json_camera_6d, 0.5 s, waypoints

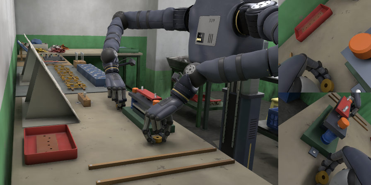R -84 54 1247, -3 97 22, 36 22 -91, 21, tips 14 28 124, 24 65 125, 6 63 126, -10 43 56, -22 42 51. L 55 139 902, -3 97 23, 96 -3 28, 22, tips 15 -26 124, 24 -63 126, 6 -63 125, -10 -43 56, -22 -42 51. Base. Camera 352, 3 -97 -23
{"right": {"position": [-0.084, 0.054, 1.247], "rotation": [0.931, -0.056, 0.360, 0.363, 0.219, -0.906], "gripper": 0.021, "thumb": [0.014, 0.028, 0.124], "index": [0.024, 0.065, 0.125], "middle": [0.006, 0.063, 0.126], "ring": [-0.010, 0.043, 0.056], "little": [-0.022, 0.042, 0.051]}, "left": {"position": [0.055, 0.139, 0.902], "rotation": [-0.282, -0.227, 0.932, 0.959, -0.034, 0.282], "gripper": 0.022, "thumb": [0.015, -0.026, 0.124], "index": [0.024, -0.063, 0.126], "middle": [0.006, -0.063, 0.125], "ring": [-0.010, -0.043, 0.056], "little": [-0.022, -0.042, 0.051]}, "base": [0.000, 0.000, 0.000]}

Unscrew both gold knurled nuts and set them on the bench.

{"right": {"position": [-0.083, 0.027, 1.240], "rotation": [0.931, -0.057, 0.360, 0.364, 0.219, -0.905], "gripper": 0.049, "thumb": [0.015, 0.015, 0.124], "index": [0.024, 0.077, 0.125], "middle": [0.006, 0.079, 0.126], "ring": [-0.010, 0.041, 0.060], "little": [-0.022, 0.041, 0.055]}, "left": {"position": [0.056, 0.117, 0.897], "rotation": [-0.282, -0.227, 0.932, 0.959, -0.036, 0.281], "gripper": 0.041, "thumb": [0.015, -0.020, 0.124], "index": [0.024, -0.076, 0.125], "middle": [0.006, -0.073, 0.125], "ring": [-0.010, -0.041, 0.062], "little": [-0.022, -0.041, 0.055]}, "base": [0.000, 0.000, 0.000]}
